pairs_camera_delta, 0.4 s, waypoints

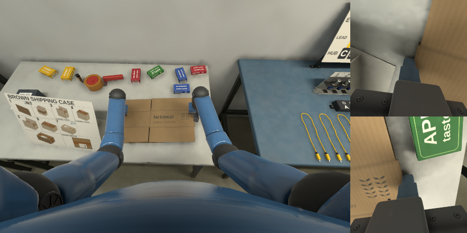R 121 2 954, 1 48 88, 100 -1 0, 0. L -334 7 959, -27 46 85, 96 12 24, 0. Base. Head 0 61. Camera 1639, 0 -48 -88

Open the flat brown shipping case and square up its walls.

R: position x=-2 y=-25 z=-45 rotation rx=+0.0 ry=-0.2 rz=+0.8 | L: position x=+16 y=+0 z=+1 rotation rx=+0.1 ry=+4.2 rz=-2.4 grip=+1 | base forward=+0 left=+0 turn_left=+0.0 | head pan=+0.1 tilt=+0.0
